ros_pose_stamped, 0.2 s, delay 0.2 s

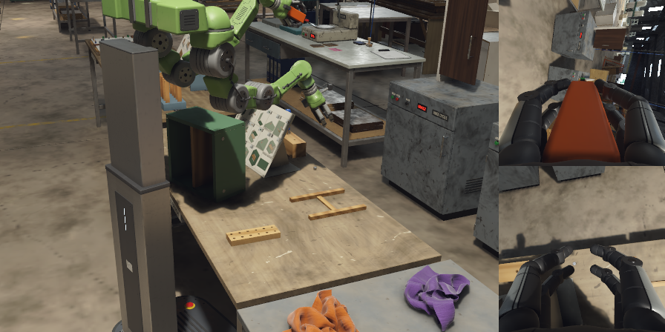R 738 -61 249, 48 -13 -87, -37 -93 -6, 25, tips 18 -21 147, 18 21 146, -18 21 147, -18 -21 147. L 801 198 638, 89 0 -45, 45 3 89, 34, tips 19 26 146, 18 -25 146, -18 -25 146, -18 26 146. Base. Camera -894 -1676 988, 56 73 -39, 80 -61 0
right_pose: {position: {x: 0.7376, y: -0.0607, z: 0.2491}, orientation: {x: 0.947, y: -0.188, z: 0.258, w: 0.019}}
right_gripper: {position: 0.0254}
right_thumb: {thumb_x: 0.0183, thumb_y: -0.0208, thumb_z: 0.1467}
right_index: {index_x: 0.0184, index_y: 0.0206, index_z: 0.1465}
right_middle: {middle_x: -0.0184, middle_y: 0.0210, middle_z: 0.1468}
right_ring: {ring_x: -0.0184, ring_y: -0.0208, ring_z: 0.1468}
left_pose: {position: {x: 0.8013, y: 0.1976, z: 0.6380}, orientation: {x: 0.593, y: 0.612, z: 0.366, w: 0.374}}
left_gripper: {position: 0.0341}
left_thumb: {thumb_x: 0.0188, thumb_y: 0.0255, thumb_z: 0.1456}
left_index: {index_x: 0.0184, index_y: -0.0245, index_z: 0.1460}
left_middle: {middle_x: -0.0184, middle_y: -0.0251, middle_z: 0.1457}
left_ring: {ring_x: -0.0184, ring_y: 0.0259, ring_z: 0.1457}
base: {forward: 0.0000, left: 0.0000, turn_left: 0.000}

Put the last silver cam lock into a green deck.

right_pose: {position: {x: 0.7502, y: -0.0389, z: 0.1984}, orientation: {x: 0.934, y: -0.064, z: 0.352, w: -0.002}}
right_gripper: {position: 0.0257}
right_index: {index_x: 0.0184, index_y: 0.0209, index_z: 0.1466}
right_middle: {middle_x: -0.0184, middle_y: 0.0212, middle_z: 0.1470}
right_ring: {ring_x: -0.0184, ring_y: -0.0208, ring_z: 0.1470}
left_pose: {position: {x: 0.8009, y: 0.1976, z: 0.6388}, orientation: {x: 0.593, y: 0.612, z: 0.366, w: 0.374}}
left_gripper: {position: 0.0194}
left_thumb: {thumb_x: 0.0177, thumb_y: -0.0051, thumb_z: 0.1318}
left_index: {index_x: 0.0204, index_y: 0.0174, index_z: 0.1240}
left_middle: {middle_x: -0.0164, middle_y: 0.0179, middle_z: 0.1227}
left_ring: {ring_x: -0.0164, ring_y: -0.0181, ring_z: 0.1207}
base: {forward: -0.0001, left: 0.0001, turn_left: 0.000}
